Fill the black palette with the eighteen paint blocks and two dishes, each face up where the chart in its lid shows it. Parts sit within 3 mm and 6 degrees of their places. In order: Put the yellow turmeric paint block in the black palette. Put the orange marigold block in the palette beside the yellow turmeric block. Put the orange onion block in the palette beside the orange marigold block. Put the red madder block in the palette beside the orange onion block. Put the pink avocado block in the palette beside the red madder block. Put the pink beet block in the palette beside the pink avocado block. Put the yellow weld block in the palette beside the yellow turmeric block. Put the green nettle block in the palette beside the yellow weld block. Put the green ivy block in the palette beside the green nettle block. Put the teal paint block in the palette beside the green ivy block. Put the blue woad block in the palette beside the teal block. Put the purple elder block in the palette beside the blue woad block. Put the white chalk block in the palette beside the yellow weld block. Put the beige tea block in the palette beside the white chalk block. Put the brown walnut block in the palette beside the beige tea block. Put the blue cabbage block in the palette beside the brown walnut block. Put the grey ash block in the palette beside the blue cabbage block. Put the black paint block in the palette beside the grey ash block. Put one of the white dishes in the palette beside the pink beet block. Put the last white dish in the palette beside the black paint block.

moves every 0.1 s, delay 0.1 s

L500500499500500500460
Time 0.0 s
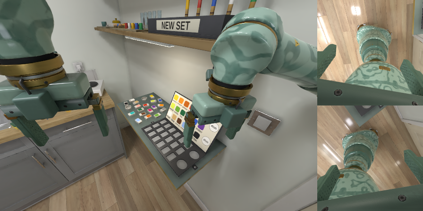C535 R533563300500600500598500520110e601529305 L456550293500600500598500520110e390515270 E488535

L496502500500498500460
L491505502500496500467
R500499499 L480511504500491500500
L467518505500485500500
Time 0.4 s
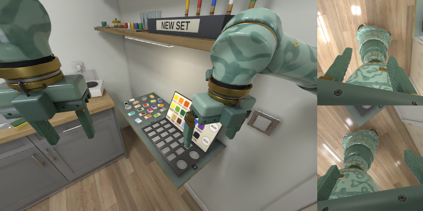C535 R533563300500600500598500520110e601529305 L453552294500600500597500524060e389515269 E488535

L455524504500479500500
L447528502500476500500
L444530498500474501500
L443530495500473501500
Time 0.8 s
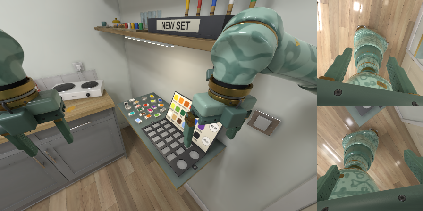C535 R533563300500600500598500520110e601529305 L434562296501600500585499553060e377523259 E488535

L443530490500473501500
L443530486500474501500
L443531481500473501500
L446531477500473501500
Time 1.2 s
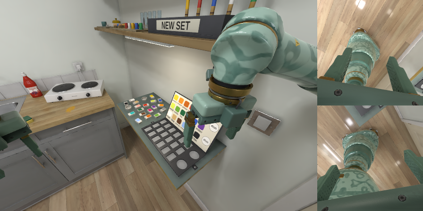C535 R533563300500600500598500520110e601529305 L410576292501600500558500581060e365534240 E488535

L448531472500473501500
L449530468500474501500
L451530464500473501500
L454530461500473501500
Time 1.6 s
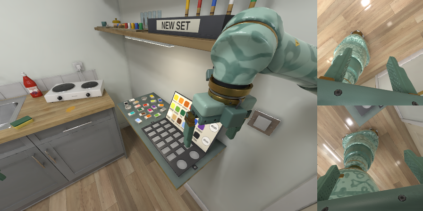C535 R533563300500600500598500520110e601529305 L388589280501600500523500597060e361542216 E488535

L457530457500474501500
L461530454500474501500
L466528454500475501500e517508450
L472525457500478501500e517508460
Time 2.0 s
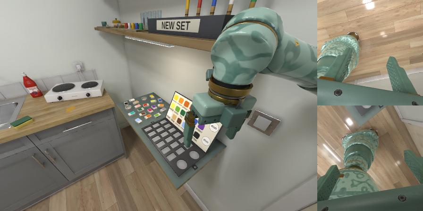C535 R533563300500600500598500520110e601529305 L369602262501600500483500599060e365546193 E488535

L480519467500483501500e515506470
L488512477500489500500e510504481
L494506488500494500500
L498502496
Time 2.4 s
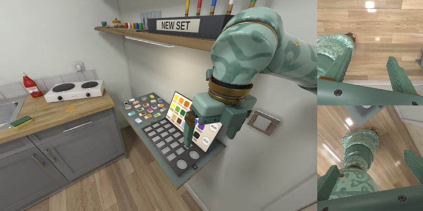C535 R533563300500600500598500520110e601529305 L362610250501600500462500593060e372549179 E488535

hold
hold
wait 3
B501502496
B502507490
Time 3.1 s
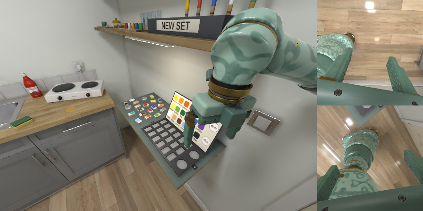C535 R533563300500600500598500520110e601529305 L362610250500600500461500592060e372549178 E488535

B504511482
B506516475
B508520468
B510524461
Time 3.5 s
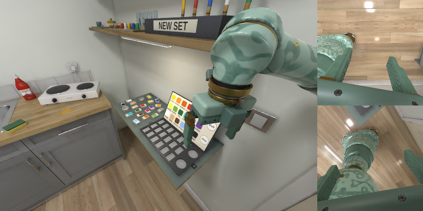C535 R533563300500600500598500520110e601529305 L361610250500600500461500592060e372549178 E488535

B511527455
B513531449
B515535443
B516538438
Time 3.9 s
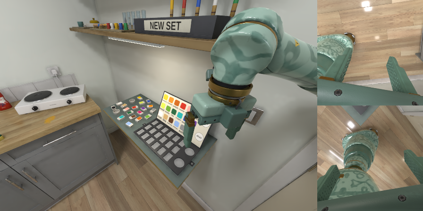C535 R533563300500600500598500520110e601529305 L361610250500600500461500592060e372549178 E488535

B517541433
B519543429
B521546424
B521547422
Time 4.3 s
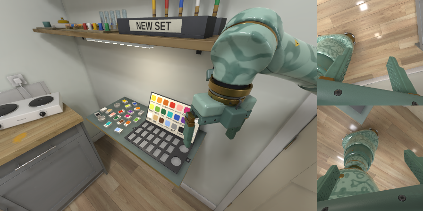C535 R533563300500600500598500520110e601529305 L361610250500600500461500592060e372549178 E488535

B522549419
B522550417
B523551415
B524552414
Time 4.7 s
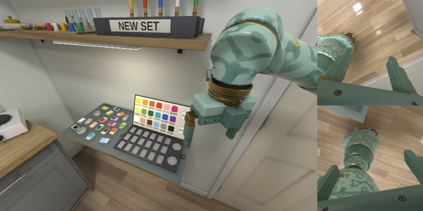C535 R533563300500600500598500520110e601529305 L362610250500600500461500592060e372549178 E488535

B524552414
B523553414
B523551415
B523550416
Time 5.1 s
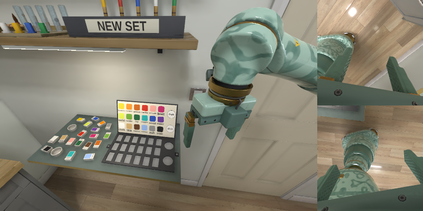C535 R533563300500600500598500520110e602529305 L362610250500600500462500592060e373549178 E488535

B522549419
B521549420
B520547423
B520544427
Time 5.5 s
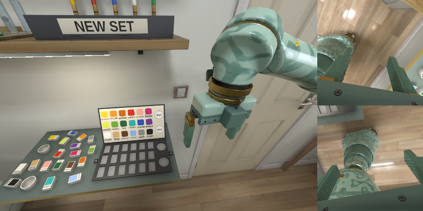C535 R533563300500600500598500520110e601529305 L362610250500600500461500592060e372549178 E488535

B518542431
B517539436
B515536441
B513532448
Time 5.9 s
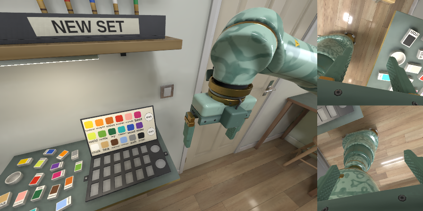C535 R533563300500600500598500520110e601529305 L362610250500600500462500592060e372549178 E488535

B512529452
B511526458
B509521466
B506517473
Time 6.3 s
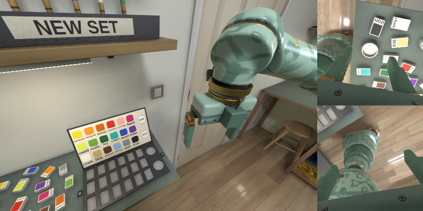C535 R533563300501600500598500520110e602529305 L362610250500600500461500592060e373549178 E488535

B504512480
B503508486
hold
hold
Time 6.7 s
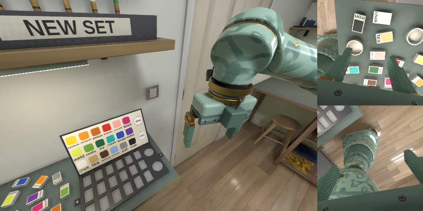C535 R533563300501600500598499520110e602529305 L362610250500600500462500592060e372549178 E488535

hold
hold
hold
hold
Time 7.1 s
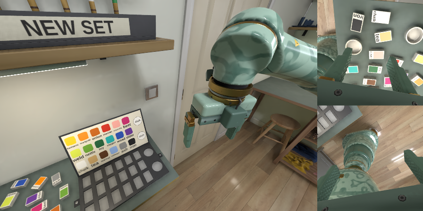C535 R533563300500600500598500520110e601529305 L361610250500600500461500592060e372549178 E488535

hold
hold
E501500
E514504
E541513
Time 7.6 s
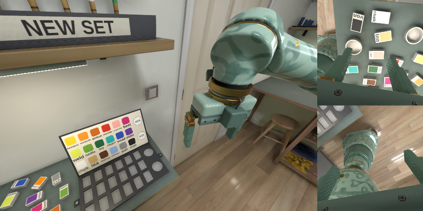C535 R533563300500600500598500520110e601529305 L362610250500600500462500592060e372549178 E488535

E575524
E602532
E613535
E603532
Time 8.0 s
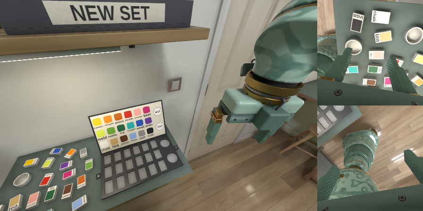C539 R550562291500600500600500495110e617527278 L371608283500600500485500599060e364547211 E502539

E573523
hold
hold
hold
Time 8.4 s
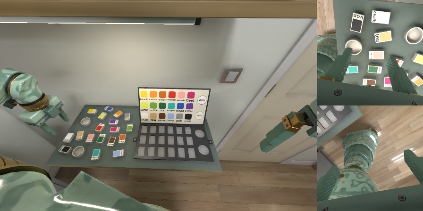C546 R568559270500600500592500460110e627525234 L398606326500600500521500598060e366545261 E523546

hold
hold
hold
L500500501500500500481
L500500506
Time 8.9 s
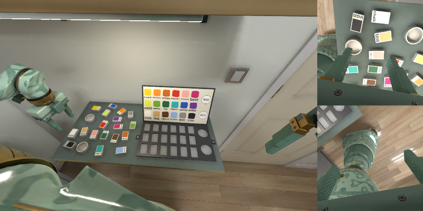C546 R569559268500600500591500458110e627525232 L400606328500600500523500597060e367545264 E524546

L500501514
L501505529
L502512542500499500500
L502521555
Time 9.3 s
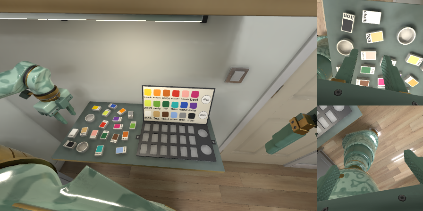C546 R569559268500600500591500458110e627525232 L401608337501600500523500597041e368544270 E524546

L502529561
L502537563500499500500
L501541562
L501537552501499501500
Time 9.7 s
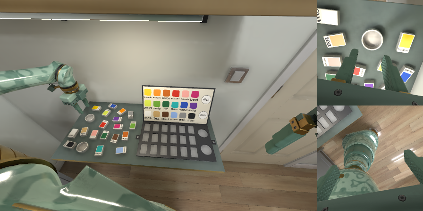C546 R569559268500600500591500458110e627525232 L402621363501600499522501598041e377543295 E524546

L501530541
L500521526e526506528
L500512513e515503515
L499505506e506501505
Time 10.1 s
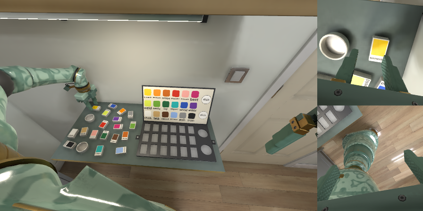C546 R569559268500600500591500458110e627525231 L403632378500600499521501598041e391546313 E524546

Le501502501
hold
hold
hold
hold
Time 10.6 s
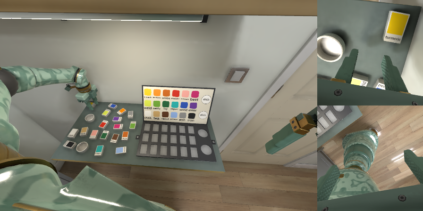C546 R569559268500600500591500458110e627525232 L402633379500600500521500598041e393546315 E524546

L500499499
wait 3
L499496498500500500518
L499492496
L498491493500498500500
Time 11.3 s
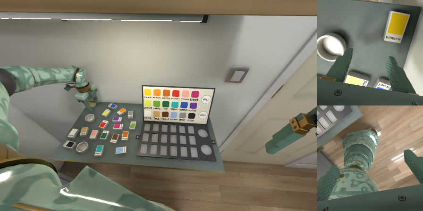C546 R569559268500600500591500458110e627525232 L402632378500600500521500598059e392546314 E524546

L498492491500494500500
L497494489500484501500
L497497487500472501500
L496499486500460501500
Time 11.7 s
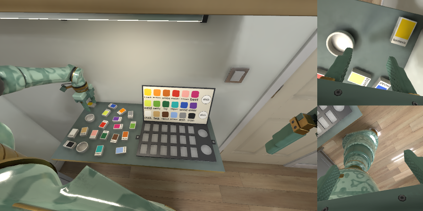C546 R569559268500600500591500458110e627525232 L401629374499600500504500600059e388544311 E524546

L495500486500453502500
L495500486500450502500
L495500486499450502500
L494499486499449502500
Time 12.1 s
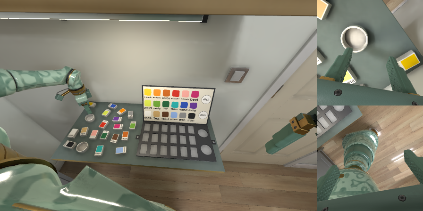C546 R569559268500600500591500458110e627525232 L399629369498600498440500580059e384544306 E524546

L493499487499449501500
L492499491499449501500
L490500495498449501500
L492500503498448500500
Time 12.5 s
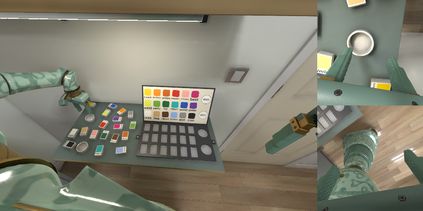C546 R569559268500600500591500458110e627525232 L396629364499600494402500518059e382544303 E524546

L494500509499449500500e506499509
L496500513499449500500
L497499514499449500500
L498500513499450499500
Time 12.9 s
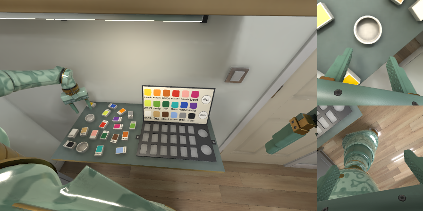C546 R569559268500600500591500458110e627525232 L394629368505600493416500446059e384544306 E524546

L498499514499449499500
L498500514500449499500
L499500515500449499500
L499500515500449499500
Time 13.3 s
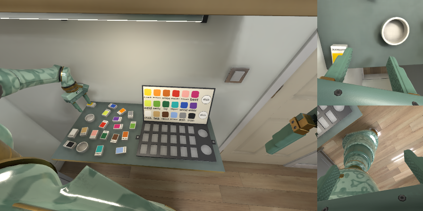C546 R569559268500600500591500458110e627525232 L393629374511599497475500403059e387546309 E524546

L498499516501448499500
L498499516502449499500
L498500515502449499500
L498500515502449499500e503498504
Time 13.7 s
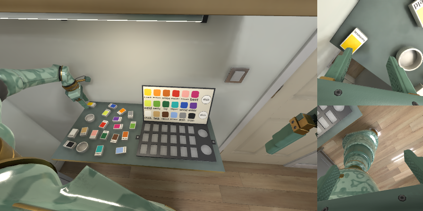C546 R569559268500600500591500458110e627525232 L392629381512599507548500412059e388547310 E524546

L498500515502450499500
L498502512502454499500
L498506509502460499500
L499505506502473500500
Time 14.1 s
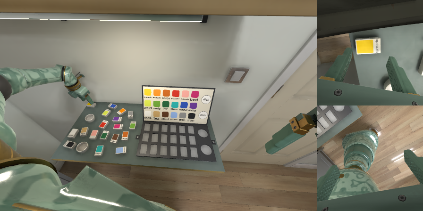C546 R569559268500600500591500458110e627525232 L391630387506599515593500463059e389547312 E524546

L499504503501485500500
L499502501500494500500
L500500500500498500500
hold
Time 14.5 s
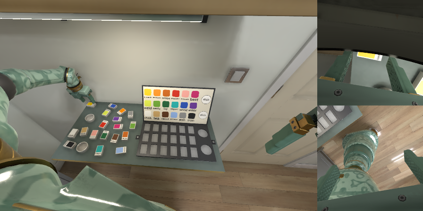C546 R569559268500600500591500458110e627525232 L391632388503599517599500483059e391548313 E524546

hold
L500506499
L500513499500499500500
L500515500
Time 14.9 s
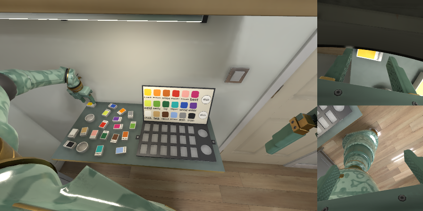C546 R569559268500600500591500458110e627525232 L391634388503599517599500484059e391548313 E524546

L500513500
L500509500
L500504499
L500501499
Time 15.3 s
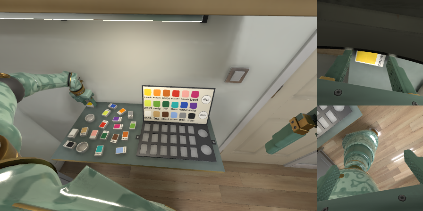C546 R569559268500600500591500458110e627525232 L391639388502598517599500484059e393551314 E524546

hold
hold
L500499500500500500460
L500499500500500500460
L500499500500500500460
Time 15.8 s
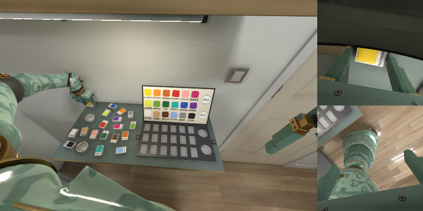C546 R569559268500600500591500458110e627525232 L391639388502598517599500484055e393552314 E524546

L500500500500500500490
L500500500500500500490
L500500499500500500490
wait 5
L500493500
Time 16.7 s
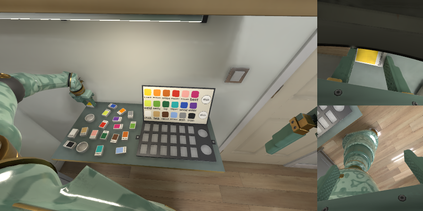C546 R569559268500600500591500458110e627525232 L391639388503598517599500484047e393552314 E524546

L501485500
L505476498500502500500
L510472495500506500500
L522478490500512499500
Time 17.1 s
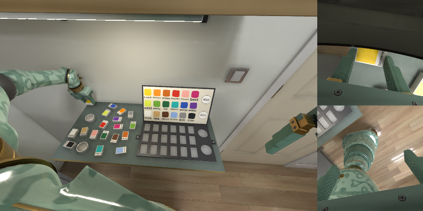C546 R569559268500600500591500458110e627525232 L392632388503598517598501482047e391549313 E524546

L535487485500519499500
L548494479500523499500
L557498475500525499500
L560499473500526500500
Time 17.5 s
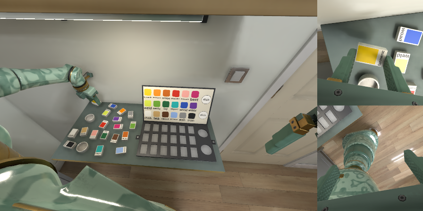C546 R569559268500600500591499458110e627525232 L409627380508598516589500455047e386545308 E524546

L561500472499526499500e503497504
L561500472499526499500e506497507
L561500472499526499500e510499511
L561500472499526499500e513501514
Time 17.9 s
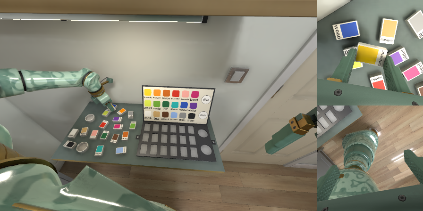C546 R569559268500600500591499458110e627525232 L434627369513598512566501425047e386544308 E524546

L561499472500526499500e516499517
L560499471500526500500e521499520
L559499472500525500500e527500523
L559500472499526499500e531500524
